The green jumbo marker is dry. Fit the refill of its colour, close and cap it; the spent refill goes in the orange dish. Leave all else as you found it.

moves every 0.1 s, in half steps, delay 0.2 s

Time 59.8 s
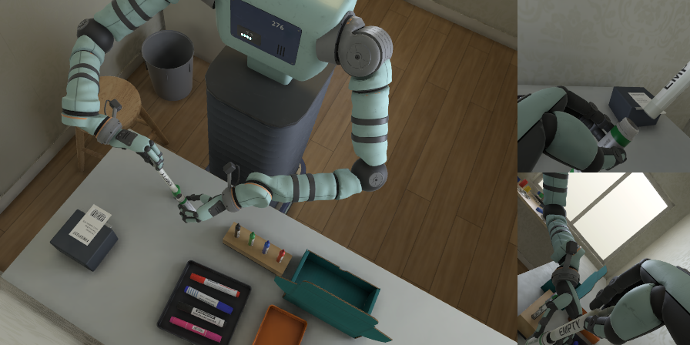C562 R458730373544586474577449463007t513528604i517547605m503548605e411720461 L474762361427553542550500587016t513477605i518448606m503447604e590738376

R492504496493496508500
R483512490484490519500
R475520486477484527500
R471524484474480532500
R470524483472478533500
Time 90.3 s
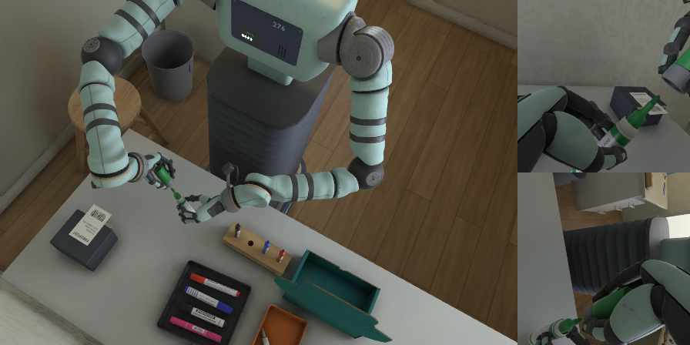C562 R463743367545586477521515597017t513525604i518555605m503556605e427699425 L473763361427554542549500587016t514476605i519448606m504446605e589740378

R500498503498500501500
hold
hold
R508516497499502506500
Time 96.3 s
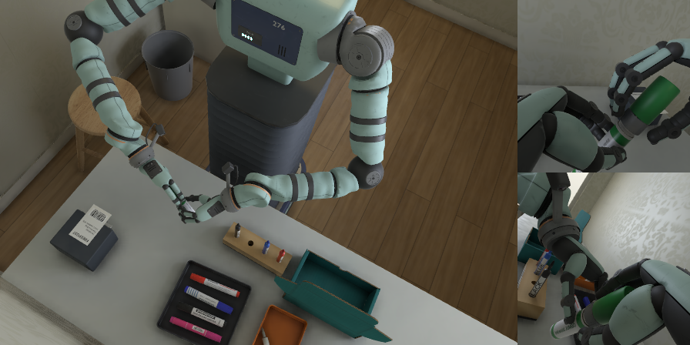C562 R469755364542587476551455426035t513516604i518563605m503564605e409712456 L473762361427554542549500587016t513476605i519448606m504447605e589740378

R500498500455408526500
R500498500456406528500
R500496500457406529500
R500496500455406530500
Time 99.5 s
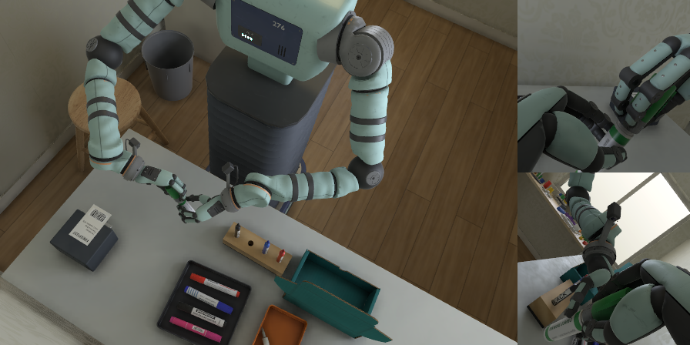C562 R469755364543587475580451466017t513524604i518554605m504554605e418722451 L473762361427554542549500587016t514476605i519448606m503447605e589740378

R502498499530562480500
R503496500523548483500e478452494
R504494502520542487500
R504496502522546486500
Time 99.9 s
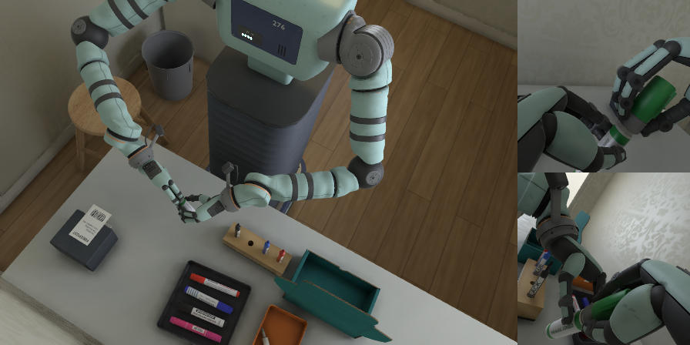C562 R468755364543587475541457419017t513524604i518554605m504554605e409712457 L473763361427554542549500587016t513476605i517447606m504447605e589740378

R500498500530562483500t503515495
R497498500537574480500
R497496500538580477500
R499498498538580477500
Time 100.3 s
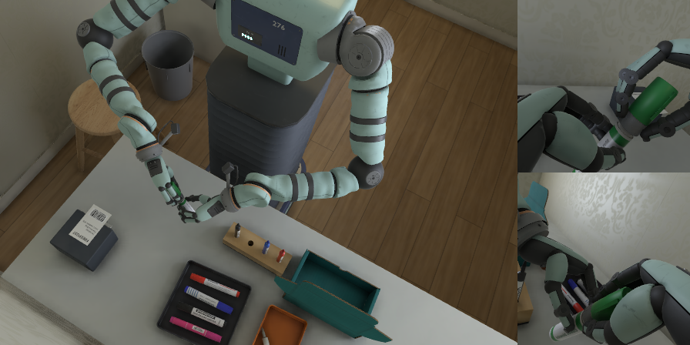C562 R469755364544587476503472404017t512524604i518554605m504554605e413722461 L473763361427554542549500587016t512476605i517448606m504447605e589740378

R499498498539580479500
R498498501533566483500
R500496503518536491500
hold
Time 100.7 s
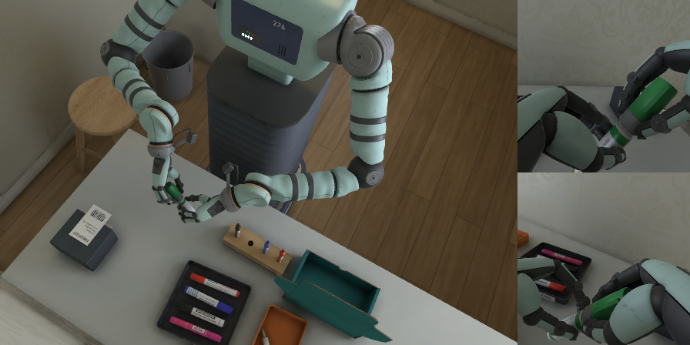C562 R468755364544586475445504416017t513524604i518554605m504554605e425734457 L473762361427554542549500587016t513476605i517448606m504447605e589740378

hold
R500498503497494502500t502513496i499492498m500495498
R501498502495490504500t501506498i500496499m500498499
R501496502t500499500i500501500m500501500
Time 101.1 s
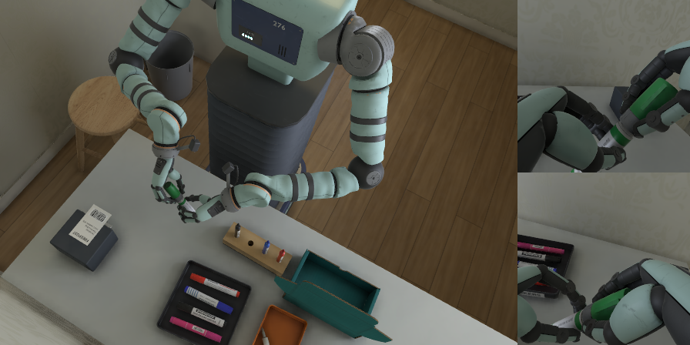C562 R468755364544586475433512427017t513524604i518554605m504554605e429736454 L473762361427554542549500587016t513476605i517448606m505447605e589740378

R501496502497492502500
R501496502481460511500t500499500i500502500m500502500
R501498502464426522500t500498500i500502500m500503500
R501498504455408526500t500496500i500504500m500505500
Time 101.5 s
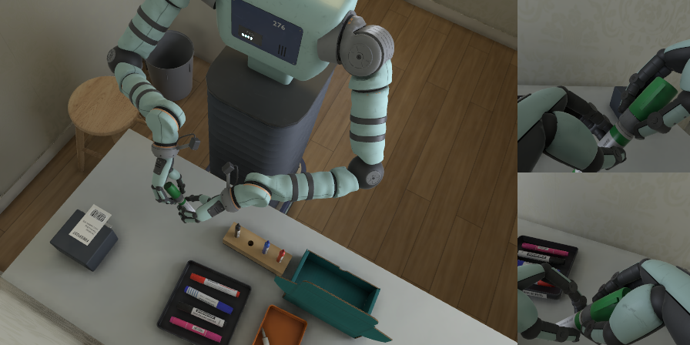C562 R468755364543587475438509422020t513522604i518555605m503555605e428736455 L473762361427554542549500587016t513476605i517448606m504447605e589740378

R501496504453408524500t499492500i500506500m500507500
R498494501463430517500t499494500
R498496501474454512500i500504500e461430484
R501496502480462510500
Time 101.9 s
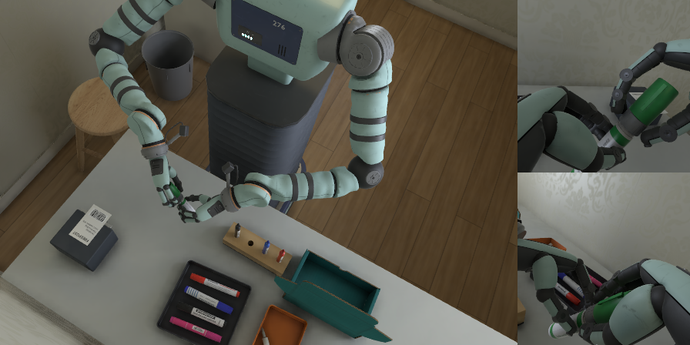C562 R469755364543587476488479403026t513520604i518558605m503559605e415725462 L473762361427554542549500587016t513476605i517448606m504447605e589740378

R502496503483464510500e473416463
R498498501484466512500e487450472
R497498500477454517500
R503494500469436518500
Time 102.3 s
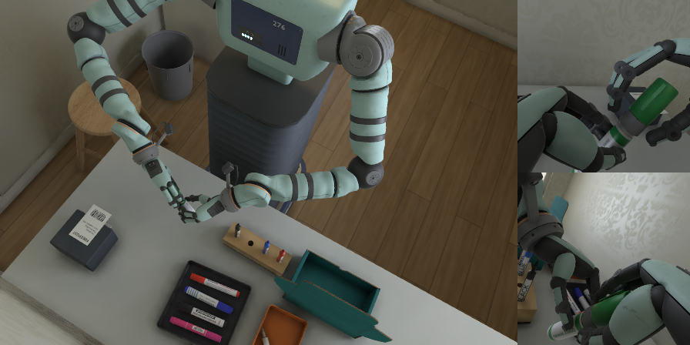C562 R469755364544586475526461412036t513515604i518563605m503564605e408709457 L473763361427554542549500587016t513476605i517448606m504447605e589740378

R504492505461422519500
R504494505455414523500
R504498502455410526500
R504498502453408527500
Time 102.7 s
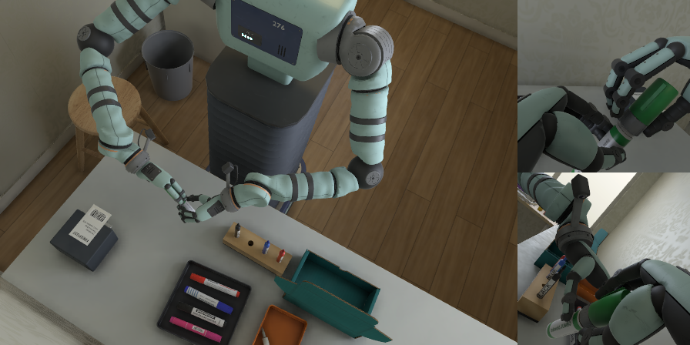C562 R468755364543587475568451446036t513515604i518563605m503564605e414720455 L473762361427554542549500587016t513476605i517448606m504447605e589740378

R504496502453406527500
R502496503454406529500
R501498504454408532500e542448422
R500498503454408532500
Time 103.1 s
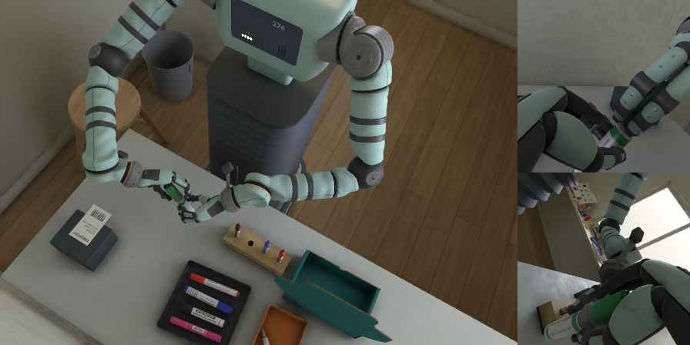C562 R469755364545586474589460521036t513515604i518563605m503564605e423719439 L473763361427554542549500587016t513476605i517448606m504447605e589740378

R500496503454408532500
R500498503454408532500
R498498501462422526500
R498496501479458515500
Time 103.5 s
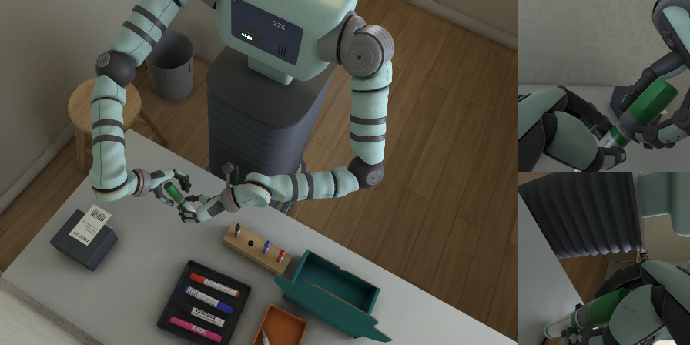C562 R469755364545585474556496583036t513515604i518563605m503564605e432709426 L473763361427554542549500587016t513476605i517448606m504447605e589740379

hold
hold
R498498504502500499500t500502500i500499500m500499500
R496500505500500497500t500505500i500494500m500493500
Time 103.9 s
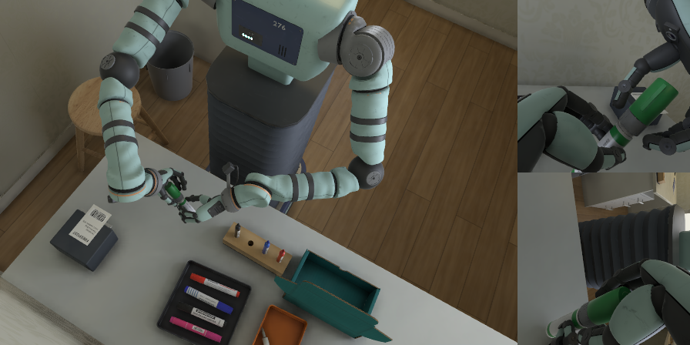C562 R469755364544586474522517596036t513515604i518563605m503564605e434707423 L473762361427554542549500587016t513476605i517448606m504447605e589740378

Ri500491500m500490500
Rt500504500i500496500m500495500
R501498502500500500500t500504500i500496500m500496500
R501498502503504498500
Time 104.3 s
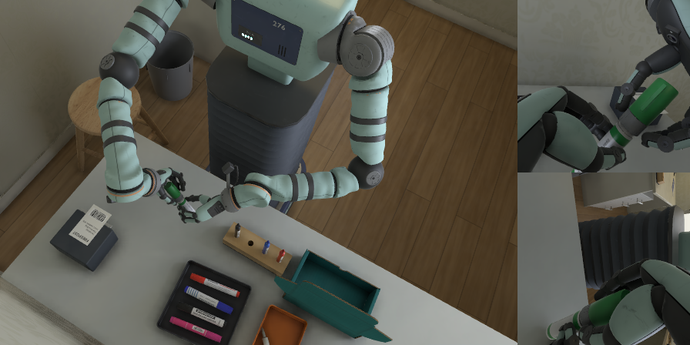C562 R468755364545585475522517596030t513517604i518560605m503560605e434707423 L473763361427554542549500587016t513476605i517448606m504447605e589740378

R502496503517532490500t500503500
R502496503531560482500t499500500i499500500
R500496503539572479500t501505499i499497499m500499499
R500498503541576477500t501509498i499495499m500498499
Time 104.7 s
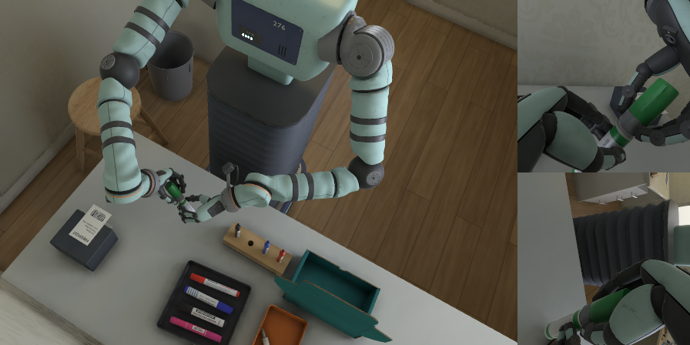C562 R468755364546585475532510594021t513521604i518555605m503555605e434708423 L473762361427554542549500587016t512476605i517448606m504447605e589740379

R501498502538576477500t502512497i500493498m500497499e478542541
R501496502538576477500t502512497i500492498
R501496502541576477500t502513496i500490497m500497499
R501496502541576477500t502514496i499489497
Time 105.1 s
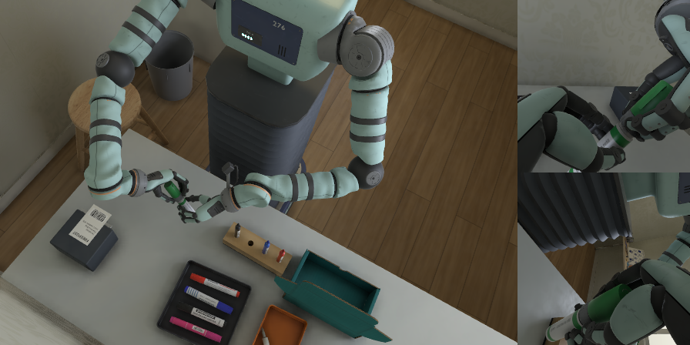C562 R469755364545586475577477560018t512523604i518555605m503553604e429714430 L473763361427554542549500587016t512476605i517448606m505447605e589740378

R501498502539576476500
R501498502538576477500t503515496i499487496m501496499
R501496502538576477500e469518565
R501496502538576477500 Lt504481494m499505498
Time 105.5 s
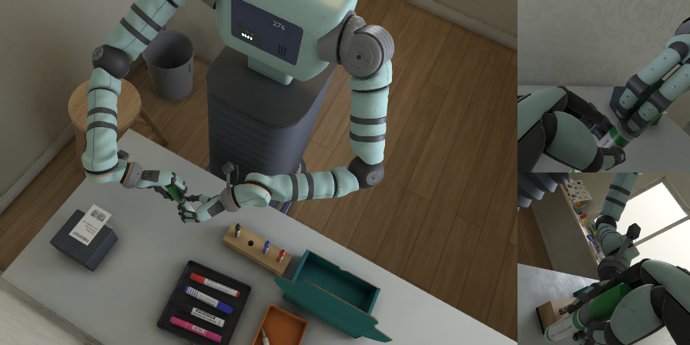C562 R469755364545586475588453498017t511524604i518555605m503552604e423723444 L473762361427554542549500587016t512476605i517448606m505447605e589740378

R502498503539576479500
R501498502539574479500
R501498502533564481500t503514496i499489497
R505498504525552484500e475460503
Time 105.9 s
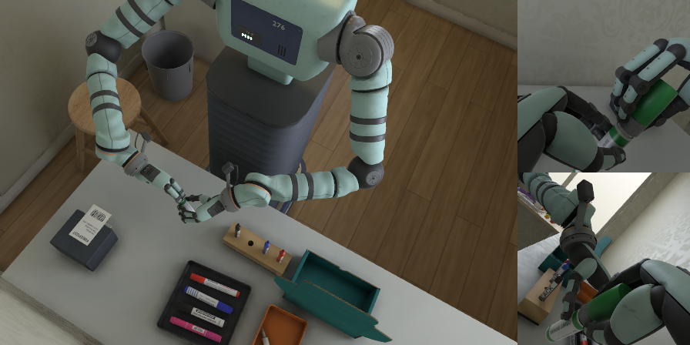C562 R468755363545586476561451437017t511523604i518554605m504551604e415723457 L473762361427554542549500587016t512476605i517448606m504447605e589740378

R508496504525548484500t503513497i499490497m500498499e506520515
R507496502531558482500t503512497e536574525
R501498502537570480500t503511497i500491497
R497498500539578479500
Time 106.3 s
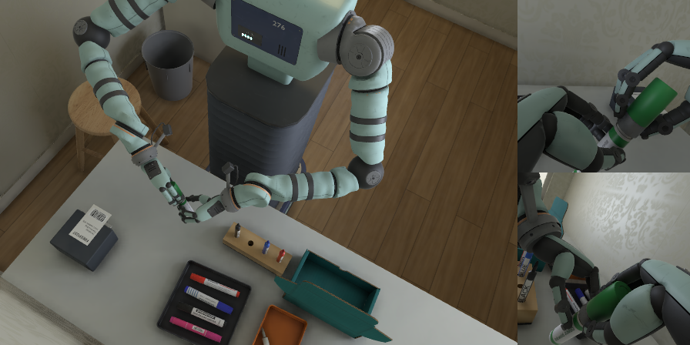C562 R469755364546586476521463409017t512523604i518555605m504551604e411718460 L473763361427554542549500587016t512476605i517448606m503447605e589740378

R497498500539580479500
R498498501542578479500t503512497i499490497
R501498502540574480500
R501498502526548488500 Lm500503499
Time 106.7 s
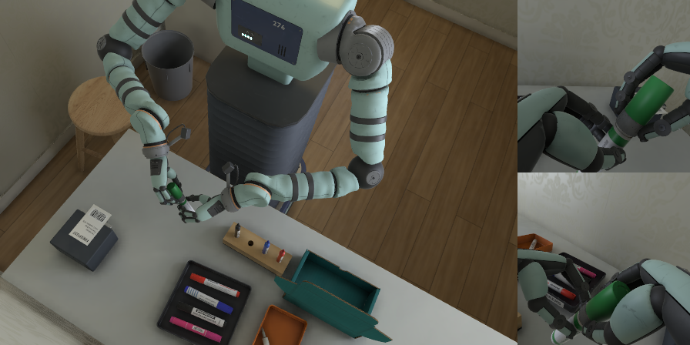C562 R469755363546585475472488405017t512523604i518554605m504551604e422734461 L473762361427554542549500587016t512476605i517448606m503447605e589740378

R501498502510518497500
hold
Rt503509498i500493498m500499500
Rt502507498i500494498
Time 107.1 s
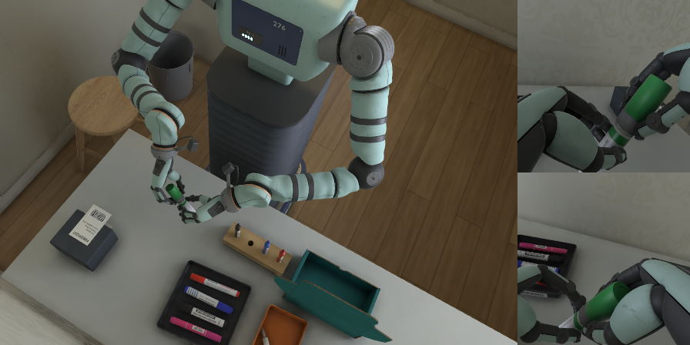C562 R468755363546585475434514426017t512523604i518554605m504551604e430738455 L473762361427554542549500587016t513476605i517448606m503447605e589740378

R501496502497496502500t501503499i500498499m500499500
R501496502495492504500t499500500i499500500m500501500
R501498502496492501500t500499500i500501500
R501498502496492501500t500499500i500502500m500503500
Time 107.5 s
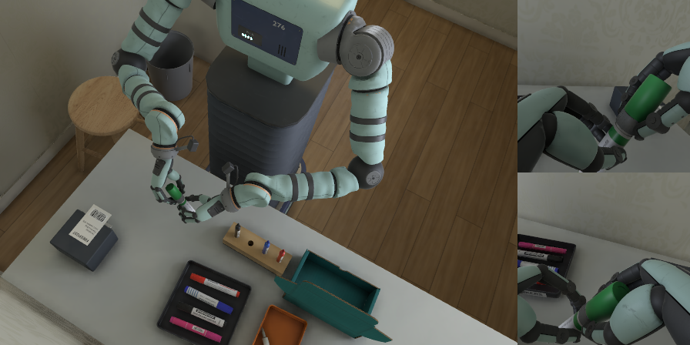C562 R468755363545586475434513426018t512522604i518554605m504551604e430738455 L473762361427554542549500587016t513476605i517448606m503447605e589740378

R501498502483464510500t500498500i500503500m500503500
R501498502463430520500t500495500i500505500m500507500 Lt501481493
R502498503453412524500t501494500i500507500m500510501
R502496506452408526500t501496500i500505500m500508501
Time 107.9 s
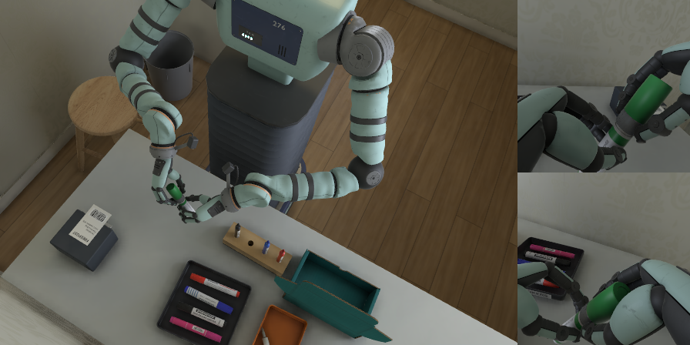C562 R469755363546585475441508419021t512521604i518556605m504553604e427737458 L473762361427554542549500587016t513476605i517448606m503447605e589740378

R500494503458426521500e436418495
R497494500470448513500
R498498501477456512500
R498498501478460514500e481448474
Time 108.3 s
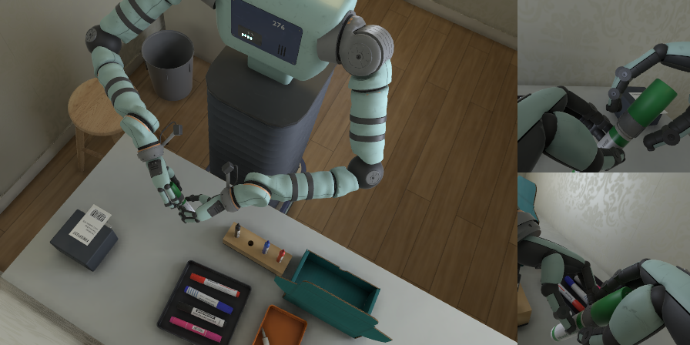C562 R469755364545586475507469405035t513516604i518563605m504563605e414724462 L473762361427554542549500587016t512476604i517448606m503447605e589740378

R497496500475452516500e517524493
R501496502465432521500
R504494505455416520500
R504494505452410523500
